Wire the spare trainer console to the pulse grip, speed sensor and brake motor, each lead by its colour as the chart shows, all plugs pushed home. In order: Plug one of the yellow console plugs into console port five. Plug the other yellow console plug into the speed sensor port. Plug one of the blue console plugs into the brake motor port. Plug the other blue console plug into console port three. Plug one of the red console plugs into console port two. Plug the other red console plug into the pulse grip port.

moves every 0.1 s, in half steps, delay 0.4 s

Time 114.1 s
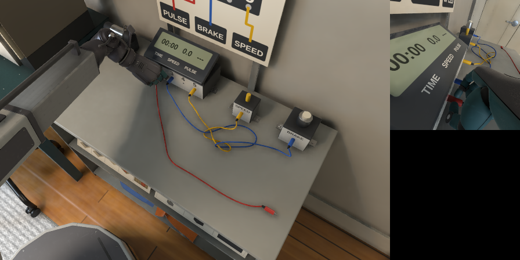C559 R464697424525591534581500442000t517535605i519559604m507533570r492529565l483531556e420649397

Ri500501500m499501507l501500506
Rm499502507r499502507l500502507
Rm500501505r500501503
Rm500501504r500501502
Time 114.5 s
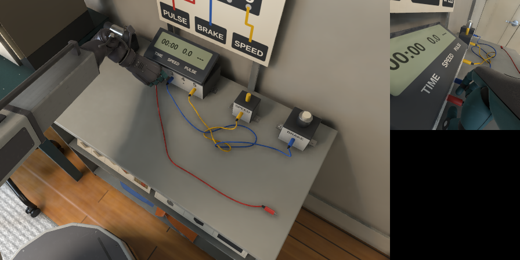C559 R464697424525591534581500442010t517526605i518569605m507534578r492530570l482530563e420649397

R500496494l500501502
R499488490502500500500
R502480474504502498500
R512470453504504498500
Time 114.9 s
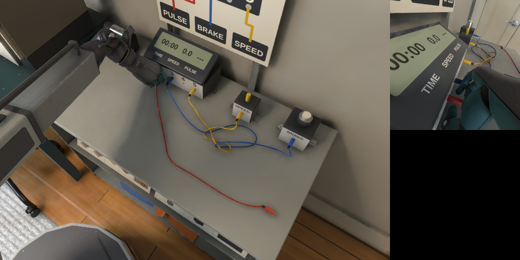C559 R464697424525591534581500442010t518527604i518569605m506536586r491531578l482532569e420649397

R528466432504510500500
R543470413504518500500
R552478406504526500500
R558482402504532500500
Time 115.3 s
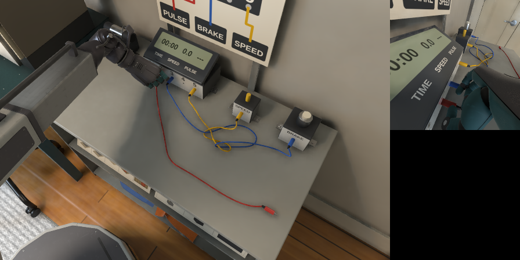C559 R465692419526590535580501440010t518527604i518568605m506536586r491532578l482532570e420645391

R562488405502534500500
R564492405502534502500
R564496407502536502500
R566498407500536500500
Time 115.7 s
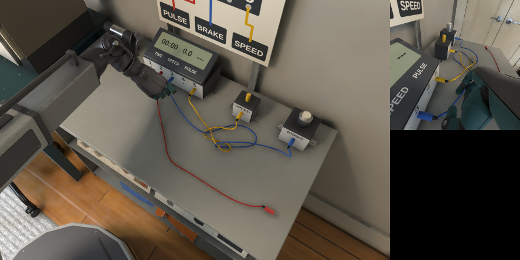C559 R476686399531589534568504427010t518527604i518568605m506536586r491532578l482532570e429640377

R568500407500538500500
R568502407500538500500
R568504409500538500500
R570506409500540502500
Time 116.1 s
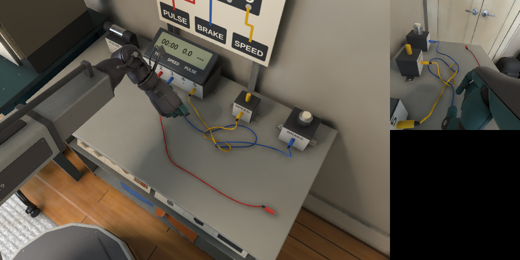C559 R490685378538589526547506412010t518527604i518568605m506536586r491532579l482532570e442638366

R570508409500540502500
R570510409498540500500
R570510411498540500500
R572512412498540500500
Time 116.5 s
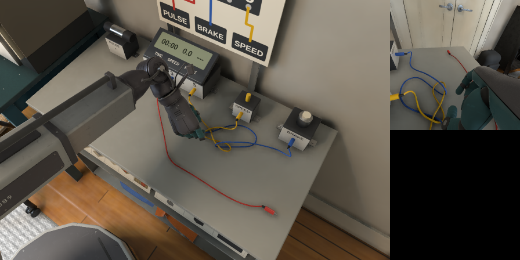C559 R505685357543589515520507402010t518527604i518568605m506536586r491532579l482532570e459638357

R572516412498540500500
R571520414496540502500
R571522416496540502500
R573526416496540502500
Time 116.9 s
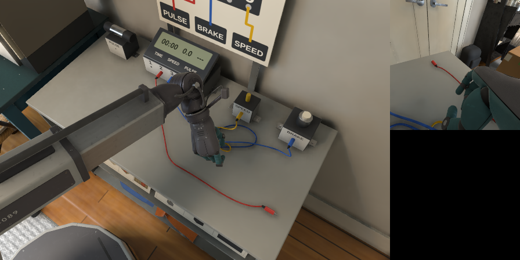C559 R521687337545589501490507401010t518527604i518568605m506536586r491532579l482532570e479640348

R564530425496534502500
R551534440496526502500
R536530459496516502500
R520524480496508502500
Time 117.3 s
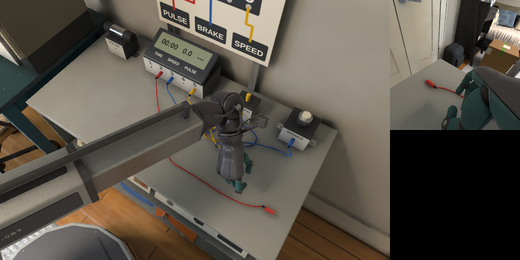C559 R536692318542590486460504408010t518527604i518568605m506536586r491532579l482532570e503645338

R507514491498502502500
R502508496
hold
hold
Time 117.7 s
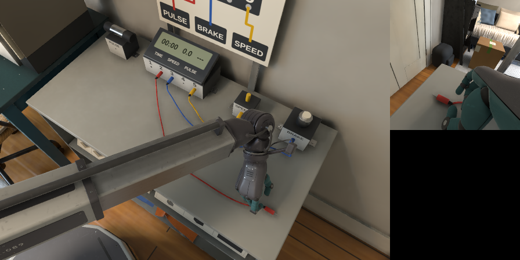C559 R545698309538590477448500415010t518527604i518568605m506536586r491532579l482532570e516651333

hold
R507512483500506500500
R517522467500512500500
R516526473500510500500
R511524485
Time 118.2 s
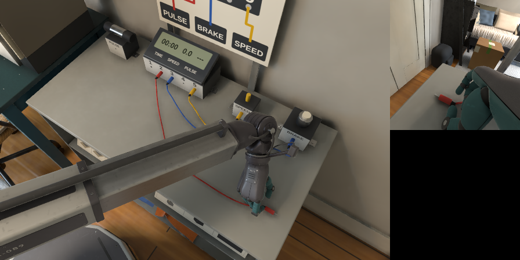C559 R545699308538590477448500415010t518527604i518568605m506536586r491532579l482532570e517652333

R506518495
R502514496
hold
hold
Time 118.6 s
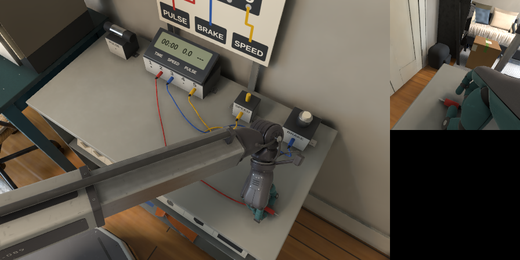C559 R548703304536590475443500418010t518527604i518568605m506536586r491532579l482532570e522657329

hold
Rt500503500i500497500
Rt500505500i500496500
Ri500496500
